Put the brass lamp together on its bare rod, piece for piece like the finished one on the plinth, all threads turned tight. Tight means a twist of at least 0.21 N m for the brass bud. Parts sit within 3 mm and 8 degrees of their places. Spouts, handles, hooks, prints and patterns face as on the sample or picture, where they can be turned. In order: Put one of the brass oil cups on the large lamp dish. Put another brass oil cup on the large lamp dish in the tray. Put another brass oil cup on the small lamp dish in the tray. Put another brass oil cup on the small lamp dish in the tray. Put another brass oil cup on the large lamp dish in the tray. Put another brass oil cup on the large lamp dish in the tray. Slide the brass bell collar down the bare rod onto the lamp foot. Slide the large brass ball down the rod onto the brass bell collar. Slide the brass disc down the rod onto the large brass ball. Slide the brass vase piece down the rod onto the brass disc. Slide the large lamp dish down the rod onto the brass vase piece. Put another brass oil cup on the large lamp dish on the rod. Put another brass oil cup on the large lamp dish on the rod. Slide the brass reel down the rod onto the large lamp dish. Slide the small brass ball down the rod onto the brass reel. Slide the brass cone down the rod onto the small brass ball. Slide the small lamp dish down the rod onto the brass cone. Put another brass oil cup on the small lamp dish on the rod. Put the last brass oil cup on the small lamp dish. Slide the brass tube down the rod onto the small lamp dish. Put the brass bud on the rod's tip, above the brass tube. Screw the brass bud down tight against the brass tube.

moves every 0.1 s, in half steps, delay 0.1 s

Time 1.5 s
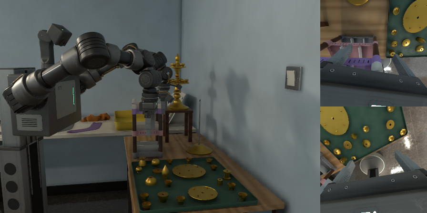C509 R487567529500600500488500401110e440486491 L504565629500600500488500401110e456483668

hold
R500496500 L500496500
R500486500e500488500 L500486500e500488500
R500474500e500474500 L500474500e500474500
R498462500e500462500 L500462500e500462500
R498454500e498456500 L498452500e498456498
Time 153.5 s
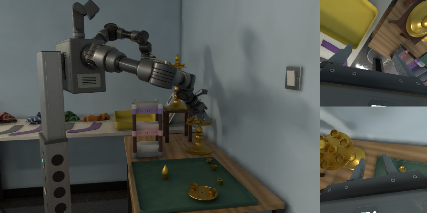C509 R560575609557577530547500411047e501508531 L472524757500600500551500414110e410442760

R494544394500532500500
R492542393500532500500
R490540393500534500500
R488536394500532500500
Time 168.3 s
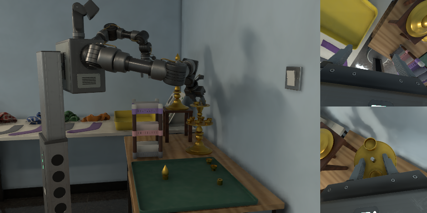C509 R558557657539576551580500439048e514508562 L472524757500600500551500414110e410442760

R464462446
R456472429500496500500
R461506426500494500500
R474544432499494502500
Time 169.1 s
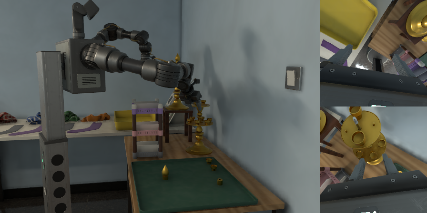C509 R550566631538577551580500441048e503509535 L472524757500600500551500414110e410442760

R533578422500524500500
R538576422500528500500
R538574420500528500500
R537574419500526500500
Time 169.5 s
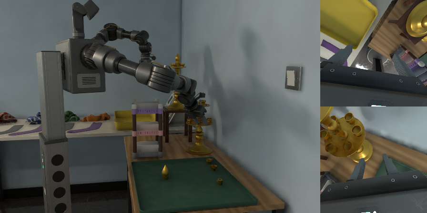C509 R556581617546577545570500429048e499513530 L472524757500600500551500414110e410442760

R531572415501524498500
R526568414501524498500
R518570410500522500500
R515570413500520500500e483512487
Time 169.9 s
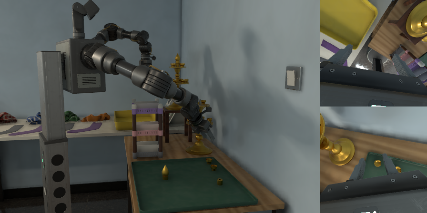C509 R564598596554577535554500416048e493518525 L472524757500600500551500414110e410442760

R511574420500516500500e487518494
R510574432501514498500e489528503
R505566456500510500500
R502550478
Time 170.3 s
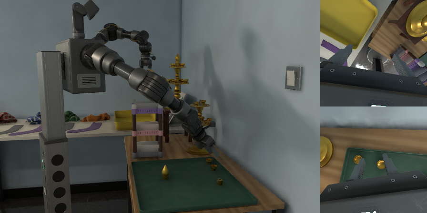C509 R566612582557577529545500411048e491521524 L472524757500600500551500414110e410442760

R500526494
hold
R500500500
hold
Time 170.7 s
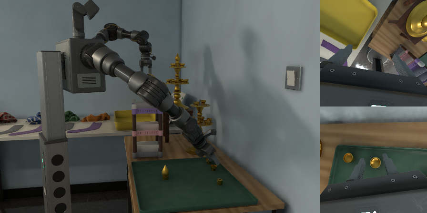C509 R566619579558577528544500410048e490525526 L472524757500600500551500414110e411442760

R500502500
R499518498
R499534498
R498538499
R498530499
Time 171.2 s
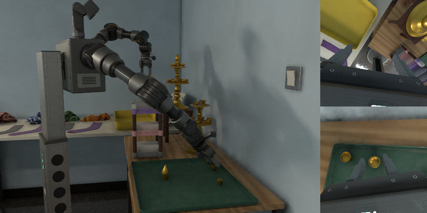C509 R566623578558577528544500410048e490527528 L472524757500600500551500414110e411442760

R499516502
R500504500
hold
R498500499500500500460
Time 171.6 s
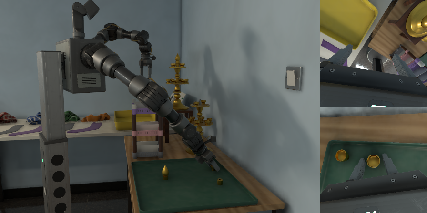C509 R566627578558577528544500410048e490530530 L472524757500600500551500414110e411442760

R498500499500500500460
R500500500500500500460
R500500500500500500465
hold
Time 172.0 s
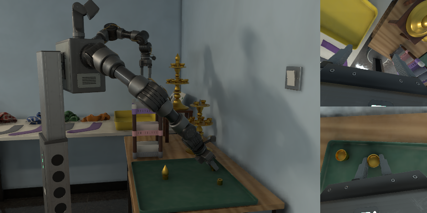C509 R566627578558577528544500410030e490530530 L472524757500600500551500414110e411442760

hold
R500496500
R499474502
R502448509
R503424524500496500500
R502410542500492500500
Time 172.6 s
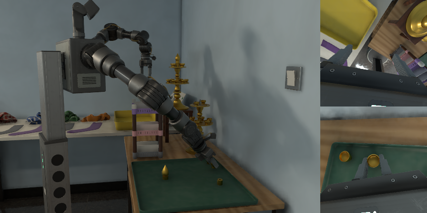C509 R566622579558577528543500410030e490527527 L472524757500600500551500414110e411442760

R502410563500488500500
R504418578500486500500e524468509
R502422584500484500500
R497420580500480500500
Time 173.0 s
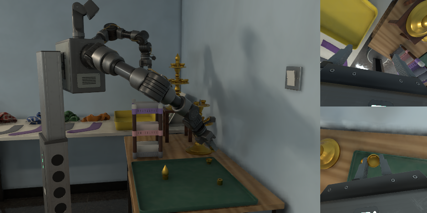C509 R567604591555577532550500414030e493519526 L472524757500600500551500414110e411442760

R490418576500478500500
R485414571500478500500
R482410568500478500500
R481408565500478500500
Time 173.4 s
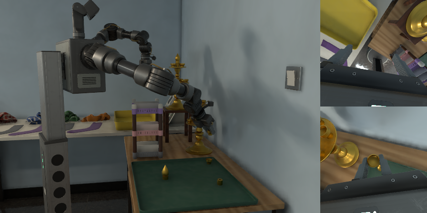C509 R565586608550577540563500422030e497514529 L472524757500600500551500414110e410442760

R477406564500476500500
R475406563500476500500e523468521
R475410563499476502500e527466529
R475412570499476502500e530468538
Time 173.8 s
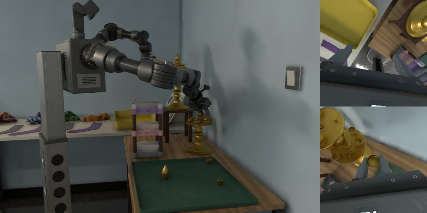C509 R560567621543576548575499434030e502508533 L472524757500600500551500414110e411442760

R475424578500478500500e532474547
R474432586500480500500
R476452595500482500500
R479472604500484500500
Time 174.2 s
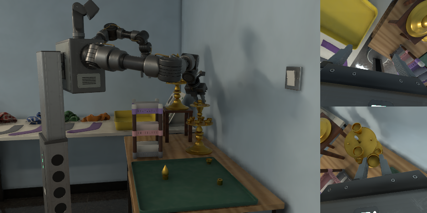C509 R555550637534577554585500447030e509502543 L472524757500600500551500414110e411442760

R481498607500488500500
R484518597502492501500
R488530567
R494532536500498500500
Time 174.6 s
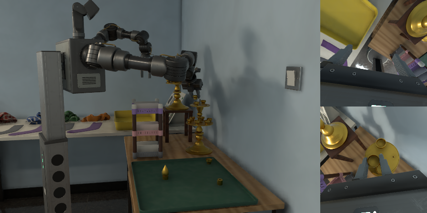C509 R550549661528577558590500456030e515504563 L472524758500600500551500414110e410442760

R497522512
hold
hold
hold
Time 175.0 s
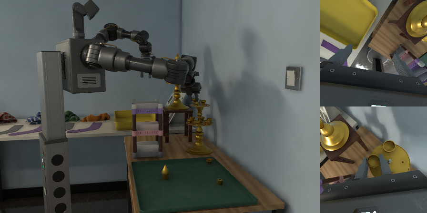C509 R550553664528577557590500456030e515506565 L472524757500600500551500414110e411442760

R499504502
R499512504
R499516502
R500514500
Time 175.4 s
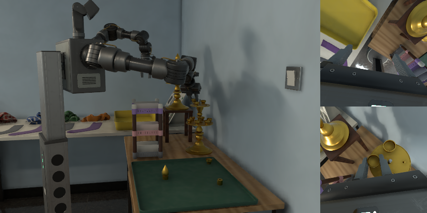C509 R550555664528577557590500456030e515507565 L472524758500600500551500414110e411442760

R498508499
R498502499
hold
hold
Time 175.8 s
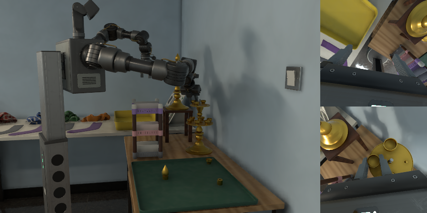C509 R550556664528577557590500456030e515508565 L472524757500600500551500414110e411442760

R500500500500500500512
hold
hold
hold
hold
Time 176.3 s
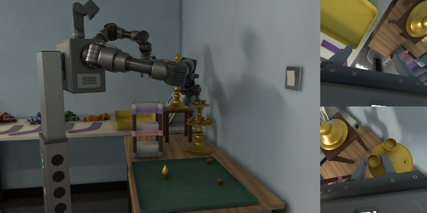C509 R550556664528577557590500456042e515508565 L472524757500600500551500414110e411442760

hold
R496490493
R490474478
R485460458500500500507
R484456435
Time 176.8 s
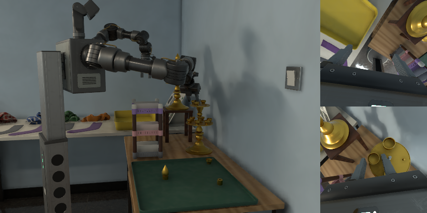C509 R549553661528577557590500456042e515507563 L472524758500600500551500414110e411442760

R488472421500502500500
R499502418500506500500e475488422
R511536422500506500500
R521560429500508500500
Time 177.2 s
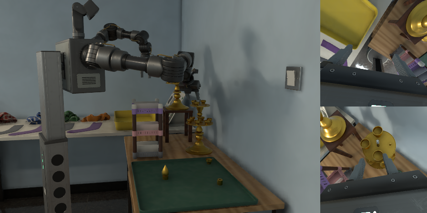C509 R548551643531577557588500453049e510503545 L472524757500600500551500414110e411442760

R524576432500510500500
R525582437500514500500
R526584441500516500500
R525588445500518500500
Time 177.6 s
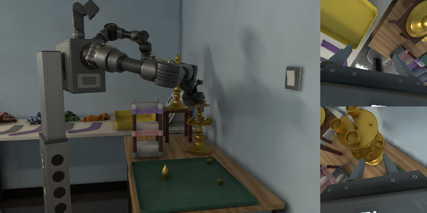C509 R553568630535577554583500445049e503509536 L472524757500600500551500414110e410442760

R524590447500520500500
R524590449500522500500
R524590447500522500500
R522588446501522498500
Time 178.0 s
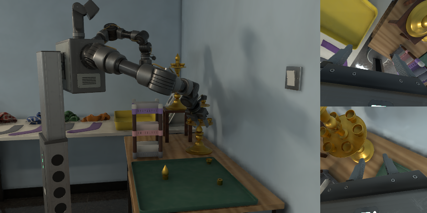C509 R558587618543577548574500433049e499517532 L472524757500600500551500414110e410442760

R521586444501522498500e485526494
R521586444500522500500
R520586447500520500500
R515586456500516500500
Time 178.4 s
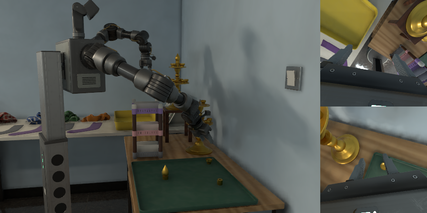C509 R563606606550577540563500422049e496523532 L472524757500600500551500414110e410442760

R510576467500512500500
R506558481
R500536494501504498500
R500514500
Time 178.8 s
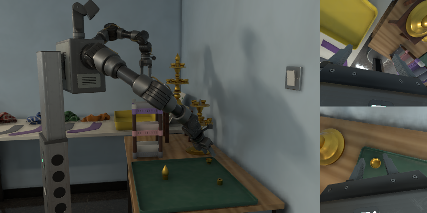C509 R564619602552576538558500419049e494530535 L472524757500600500551500414110e410442760

hold
hold
hold
R499516498
R497534497
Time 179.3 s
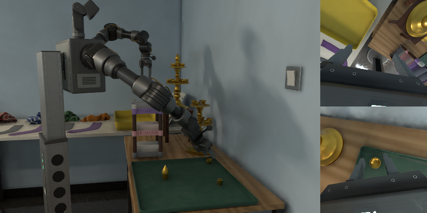C509 R564619602553576537558500418049e494531535 L472524757500600500551500414110e410442760

R496538499
R500528500
R500516500
hold
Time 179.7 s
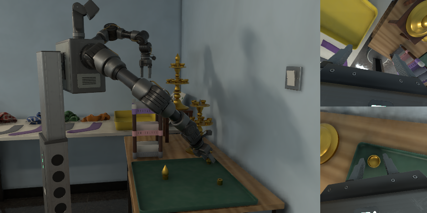C509 R564627601553576537558500418049e493535538 L472524757500600500551500414110e410442760

hold
R500498500500500500460
R500500500500500500460
R500500500500500500460
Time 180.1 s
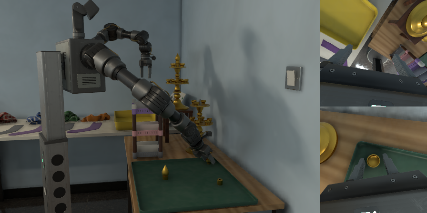C509 R564627601553576537558500418036e493535538 L472524757500600500551500414110e410442760

R498500499500500500464
hold
hold
R500496500
R501476502
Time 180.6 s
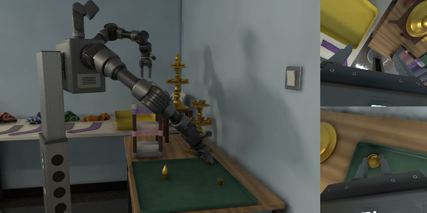C509 R564627601553576537558500418030e493535538 L472524757500600500551500414110e410442760

R502450507500498500500
R506426514500494500500e514454479
R509410526500492500500
R514402537499488502500
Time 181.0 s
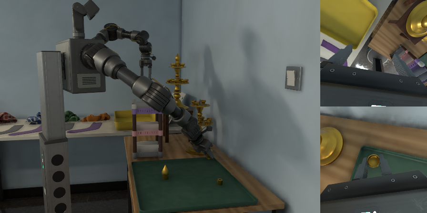C509 R565615603552576539560500420030e495527534 L472524757500600500551500414110e410442760

R517404549499484502500
R519410556500482500500
R520412558500482500500
R517408555500482500500
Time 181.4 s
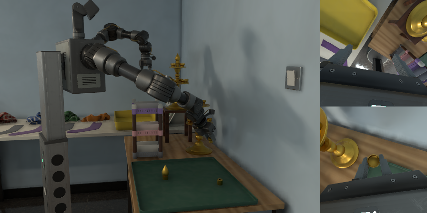C509 R568595614547577544569500427030e501520537 L472524757500600500551500414110e410442760

R514404550500484500500e529458523
R510404545500486500500
R508402544500488500500
R501406552500488500500
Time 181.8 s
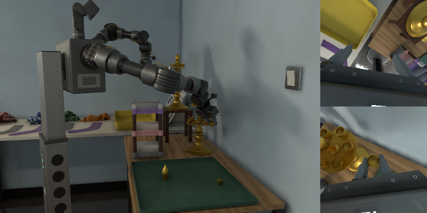C509 R571578623542576549576500434030e505513540 L472524757500600500551500414110e411442760

R494412561500486500500
R487422571500486500500
R483430578500486500500
R481446578500486500500
